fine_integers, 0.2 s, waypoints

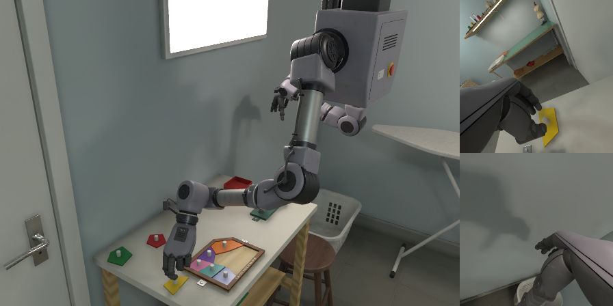R 480 -387 1079, 6 1 -100, 78 -62 4, 96, tips 15 -12 123, 26 105 124, 5 106 125, -16 106 122, -40 102 103. L 233 573 901, -1 0 -100, 34 -94 0, 25, tips 15 -27 124, 22 -67 126, 5 -67 125, -11 -40 66, -27 -38 59. Base. Camera -421 1202 1671, 55 -73 -41, -80 -61 2
47972,-38680,107884,28130,13535,894,9600,1501,-1203,12307,2592,10541,12444,500,10633,12533,-1610,10617,12174,-3972,10202,10319,23277,57289,90134,30900,5492,-104,2506,1490,-2686,12423,2223,-6678,12559,500,-6705,12542,-1132,-4027,6590,-2709,-3780,5927,0,0,0

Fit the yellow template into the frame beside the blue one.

47955,-38712,107885,28129,13535,883,9600,1499,-1202,12307,2592,10540,12445,500,10631,12533,-1610,10615,12175,-3972,10200,10320,23394,57480,89959,30936,5314,-95,2514,1500,-2672,12412,2188,-6632,12559,500,-6702,12546,-1134,-4027,6600,-2717,-3747,5900,-1,12,0
